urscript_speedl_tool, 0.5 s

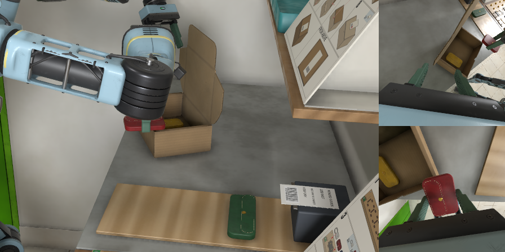R -88 585 1238, -1 100 -1, 19 -1 -98, 65. L -38 491 1575, 36 78 -51, -75 -9 -66, 64. Base. Camera 694, 2 43 90, 100 -4 0

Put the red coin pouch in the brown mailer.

speedl(in_tool([0.173, -0.154, 0.003, 0.01, -0.01, -0.26]), a=5) # right
rq_move(113) # right
speedl(in_tool([0.000, 0.000, 0.000, 0.00, 0.00, 0.00]), a=5) # left
rq_move(106) # left
set_base([0.000, 0.000, 0.000])
